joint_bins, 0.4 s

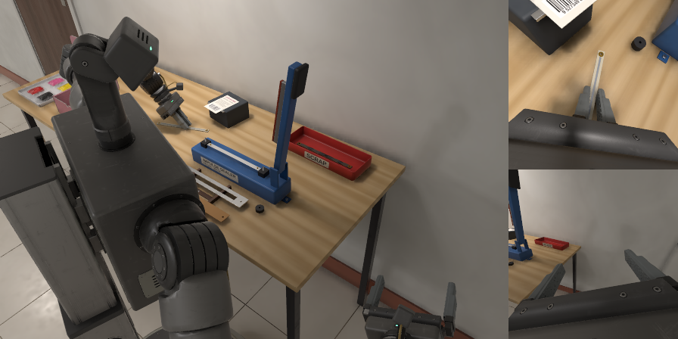R joints -23 43 62 129 -59 19 -129, 399 -451 1030, 84 54 -7, 53 -78 32, 110. L joints 67 91 -93 81 -44 33 -142, 394 629 796, 37 -43 -82, -76 -65 0, 13. Torso joints 663. Base. Camera -37 -705 1683, 36 68 -64, 86 -51 -6

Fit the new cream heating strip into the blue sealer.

128 128 128 127 128 129 128 255 136 132 140 141 109 121 129 0 128 128 128 128
